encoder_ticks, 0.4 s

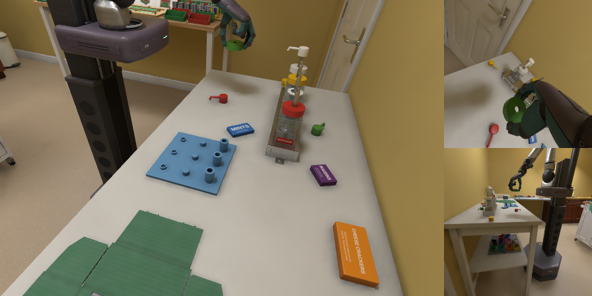R joints -26 5 -12 137 42 1 -41, 401 106 1061, -1 0 -100, 97 25 -1, 52, tips 15 13 124, 24 80 125, 6 80 126, -10 41 61, -21 40 56. Torso joints 782. Base. Camera 582 -708 1289, -18 76 -63, 96 28 7
1751,2103,1914,3612,2521,2065,1579,52,15,13,124,24,80,125,6,80,126,-10,41,61,-21,40,56,782,0,0,2048

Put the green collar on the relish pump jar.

1932,2103,1973,3537,2691,2235,1214,37,15,17,124,23,78,125,6,77,125,-10,41,62,-21,40,56,782,0,0,2048
